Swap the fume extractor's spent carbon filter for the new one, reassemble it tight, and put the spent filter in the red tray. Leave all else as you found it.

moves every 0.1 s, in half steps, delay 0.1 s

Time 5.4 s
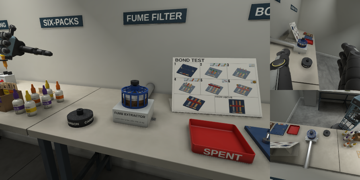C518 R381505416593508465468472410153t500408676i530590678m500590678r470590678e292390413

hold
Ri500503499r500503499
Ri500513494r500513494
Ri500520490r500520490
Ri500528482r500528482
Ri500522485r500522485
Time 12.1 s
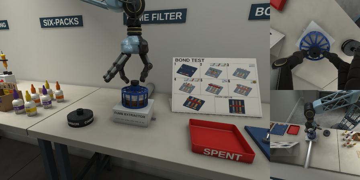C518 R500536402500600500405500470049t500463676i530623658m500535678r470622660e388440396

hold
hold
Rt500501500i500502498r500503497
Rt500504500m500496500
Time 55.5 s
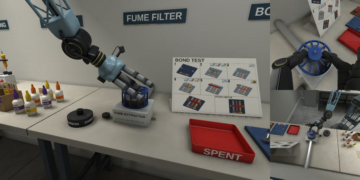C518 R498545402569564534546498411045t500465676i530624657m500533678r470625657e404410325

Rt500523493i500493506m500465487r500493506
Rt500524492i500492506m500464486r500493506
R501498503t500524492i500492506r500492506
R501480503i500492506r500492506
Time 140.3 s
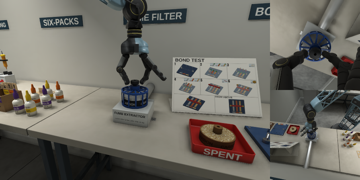C518 R500538402500600500597500523044t500465676i530625657m500532678r470622659e398424372

R501500498500410500500
R500500500500408500500
R500500500500408500500e508500482
R500500500500408500500
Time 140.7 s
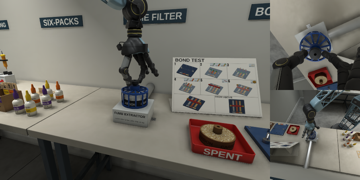C518 R500538402500600500562500579044t500465676i530625657m500532678r470622659e400423367

R498500499500408500500
R501498498498406499500
R501500498498406499500
R499500502500406500500
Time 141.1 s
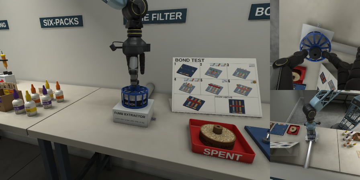C518 R500538402500600500499500600044t500465676i530625657m500532678r470622659e402423362

R498500499500406500500
R499500497500408500500
R500500500500408500500
R500500500500410500500
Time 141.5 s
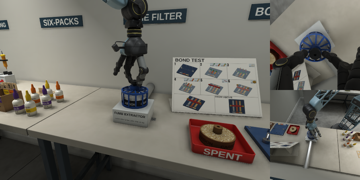C518 R500538402500600500436500576044t500465676i530625657m500532678r470622659e404423357

R500500500500410500500
R500498500500410500500
R500500500500408500500
R500500500500412500500
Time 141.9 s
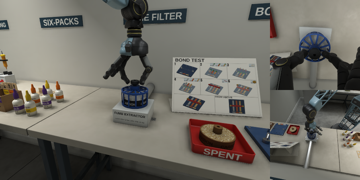C518 R500538403500600500402500520044t500465676i530625657m500532678r470622659e406425352

R500500500500440500500
R500500500500474500500
hold
hold
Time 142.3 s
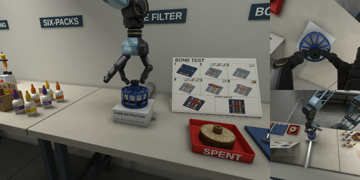C518 R500538403500600500403500476044t500465676i530625657m500532678r470622659e408426348

R500498500500504500500t500501500m500499500r500502498
R500498500500506500500t500504500m500496500
Rt500505500m500495500
Rr500503497
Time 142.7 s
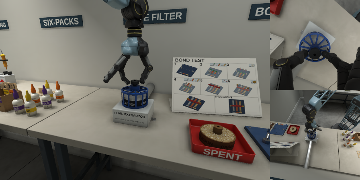C518 R500538403500600500403500478042t500466676i530625657m500531678r470621660e408426348

Rt500505500m500495500
R500500500500506500500t500501500m500499500
R498500499500536500500t500509498i500496503m500486496r500502498
R498502499500570500500t500518494i500493506m500473490r500498501
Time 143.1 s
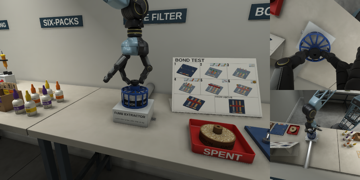C518 R500538403500600500402500480035t500470676i530625657m500527678r470621661e407426349

R500500500500588500500t500522492i500493506m500467486r500494504
R500500500500592500500t500521492i500492506m500471487r500493505
R500500500500592500500t500521493i500492506m500472489r500495503
R500500500500592500500t500519494i500492506m500473490r500498501
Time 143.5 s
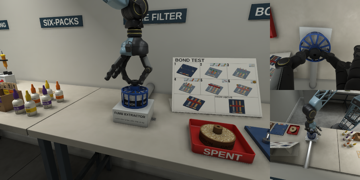C518 R500538403500600500407500536030t500471675i530617663m500525677r470611668e406424353

R500500500500592500500t500518494i500492505m500474490r500501499e487496529
R500500500500592500500i500492505r500503498
R500500500500592500500t500517495i500492505m500475491
R501500498500594500500t500516495i500492505m500476491
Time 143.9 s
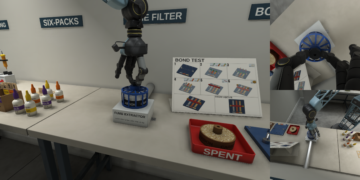C518 R500538403500600500450500586031t500472675i530607670m500525677r470604673e403424358

R501500498500596500500i500492504
R500500500500596500500t500515495i500495502m500477491r500503498
R501500498500594500500i500497501m500477492
R501500498500592500500i500496501m500478492
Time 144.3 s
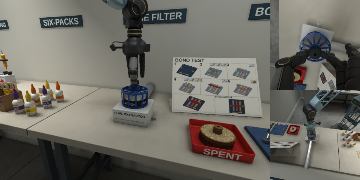C518 R500538403500600500517500599031t500472675i530598675m500525678r470605672e401423363

R501500498500592500500t500514496
R501500498500592500500
R501500498500590500500
R499500497500590500500e490506533
